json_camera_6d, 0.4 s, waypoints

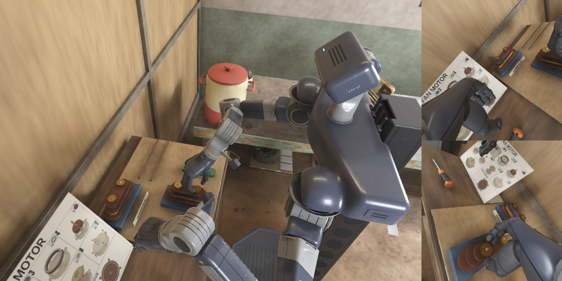R -47 160 969, -4 72 69, -90 27 -33, 31, tips 9 23 123, 25 68 124, 7 69 125, -10 43 57, -22 41 51. L -131 271 719, -3 72 69, 85 38 -35, 40, tips 15 -19 124, 21 -74 126, 4 -74 126, -12 -75 122, -27 -76 110. Base. Camera 912, 4 -72 -69
{"right": {"position": [-0.047, 0.160, 0.969], "rotation": [0.424, 0.637, -0.644, -0.905, 0.266, -0.333], "gripper": 0.031, "thumb": [0.009, 0.023, 0.123], "index": [0.025, 0.068, 0.124], "middle": [0.007, 0.069, 0.125], "ring": [-0.010, 0.043, 0.057], "little": [-0.022, 0.041, 0.051]}, "left": {"position": [-0.131, 0.271, 0.719], "rotation": [0.518, -0.579, 0.630, 0.855, 0.378, -0.355], "gripper": 0.040, "thumb": [0.015, -0.019, 0.124], "index": [0.021, -0.074, 0.126], "middle": [0.004, -0.074, 0.126], "ring": [-0.012, -0.075, 0.122], "little": [-0.027, -0.076, 0.110]}, "base": [0.000, 0.000, 0.000]}

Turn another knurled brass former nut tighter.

{"right": {"position": [-0.047, 0.151, 0.960], "rotation": [0.425, 0.636, -0.644, -0.905, 0.268, -0.332], "gripper": 0.040, "thumb": [0.015, 0.019, 0.124], "index": [0.024, 0.074, 0.125], "middle": [0.007, 0.075, 0.125], "ring": [-0.010, 0.041, 0.064], "little": [-0.022, 0.040, 0.058]}, "left": {"position": [-0.131, 0.272, 0.719], "rotation": [0.518, -0.579, 0.630, 0.855, 0.378, -0.355], "gripper": 0.040, "thumb": [0.016, -0.019, 0.124], "index": [0.021, -0.074, 0.126], "middle": [0.004, -0.074, 0.126], "ring": [-0.012, -0.075, 0.122], "little": [-0.027, -0.076, 0.110]}, "base": [0.000, 0.000, 0.000]}
